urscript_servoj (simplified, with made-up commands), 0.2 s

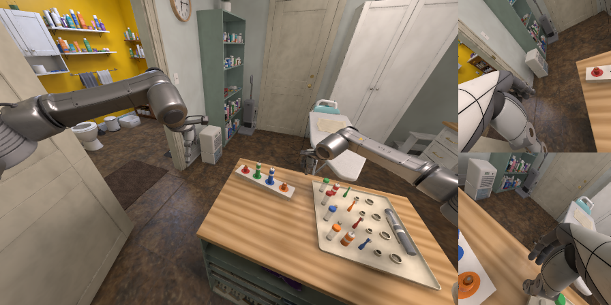R joints 46 71 -42 85 -125 62 -136, 696 -441 154, 2 -1 -100, 95 -30 2, 35, tips 14 25 134, 26 76 136, 7 77 136, -11 43 71. L joints 89 53 -65 100 -113 84 -114, 639 92 337, 0 0 -100, -100 0 0, 104, tips 9 10 133, 25 -112 135, 6 -113 135, -11 -113 131. Torso joints 785. Base. Camera 145 -9 661, 82 -7 -57, -8 -100 0
right: servoj([0.8110, 1.2337, -0.7320, 1.4874, -2.1784, 1.0902, -2.3665])
right: rq_move(168)
right: set_thumb([0.014, 0.025, 0.134])
right: set_index([0.026, 0.076, 0.136])
right: set_middle([0.007, 0.077, 0.136])
right: set_ring([-0.011, 0.043, 0.071])
left: servoj([1.5604, 0.9309, -1.1300, 1.7535, -1.9643, 1.4619, -1.9820])
left: rq_move(0)
left: set_thumb([0.009, 0.010, 0.133])
left: set_index([0.025, -0.112, 0.135])
left: set_middle([0.006, -0.113, 0.135])
left: set_ring([-0.011, -0.113, 0.131])
set_torso([0.785])
set_base([0.000, 0.000, 0.0000])

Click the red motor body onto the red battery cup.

right: servoj([0.7499, 1.2982, -0.7196, 1.4436, -2.1185, 1.0110, -2.4262])
set_base([0.000, 0.000, 0.0001])
